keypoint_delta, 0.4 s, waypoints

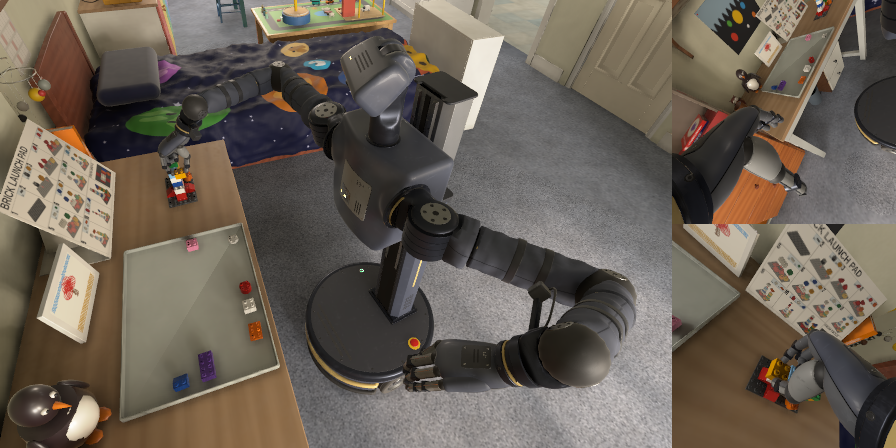R -495 765 920, 1 100 0, -93 0 -36, 13, tips 16 28 124, 16 68 125, 7 45 62, -10 43 56, -22 42 51. L 194 618 222, 0 100 0, 96 0 -27, 96, tips 15 12 123, 21 -106 124, 4 -106 125, -13 -107 122, -28 -104 102. Base. Camera 902, 1 74 67, 100 -2 0

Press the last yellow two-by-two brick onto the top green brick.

R448496584487499497512499506t504533486i505467486m500500500r500499500l501499500 L500500500 B500500500
